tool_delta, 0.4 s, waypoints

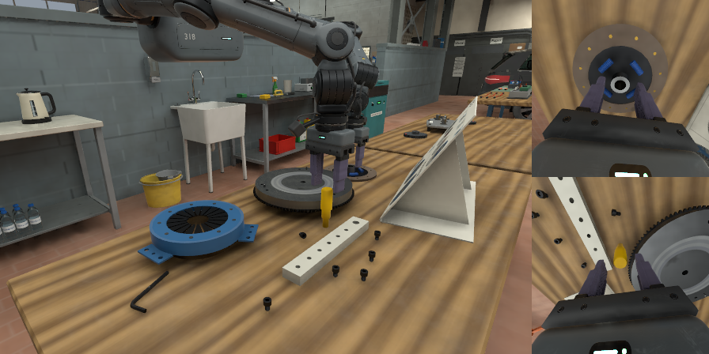R 133 247 652, -1 100 0, -65 0 76, 52. L 289 315 1038, -1 100 0, 67 0 -74, 52. Base. Camera 1218, -1 33 94, 100 2 0

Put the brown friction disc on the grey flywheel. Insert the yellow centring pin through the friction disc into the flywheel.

R499499530 L500500517
